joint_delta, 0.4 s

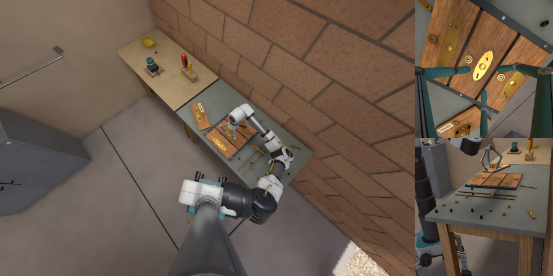R joints 54 31 -59 95 -123 101 88, 510 -80 87, 5 -2 -100, -81 58 -5, 69, tips 0 -41 185, 35 21 185, -35 20 185. Torso joints 464. Base. Camera 34 5 1123, 35 8 -93, 21 -98 0

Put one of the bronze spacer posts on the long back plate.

R500500500500500500500605t500447515i548527515m452528515 B500500500
